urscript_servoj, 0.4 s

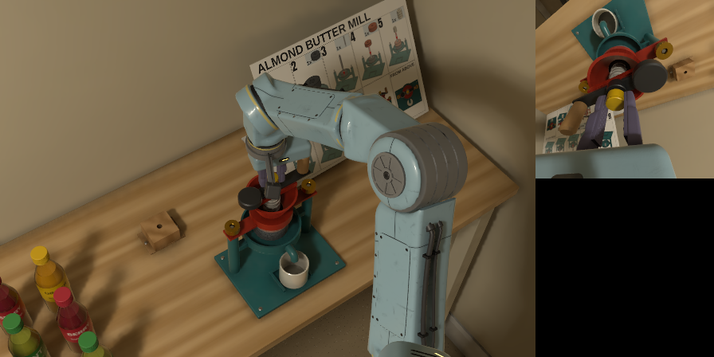R joints 41 25 42 102 -39 70 2, 523 -85 1052, 0 -1 -100, 24 97 -1, 22. Torso joints 507. Base. Camera -136 358 2062, 51 -35 -79, -55 -83 1
servoj([0.7163, 0.4336, 0.7249, 1.7870, -0.6734, 1.2274, 0.0390])
rq_move(176)
set_torso([0.507])
set_base([0.000, 0.000, 0.0000])

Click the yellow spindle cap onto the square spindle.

servoj([0.7085, 0.4466, 0.7170, 1.8008, -0.6751, 1.1996, 0.0585])
rq_move(255)
set_base([0.000, 0.000, -0.0003])
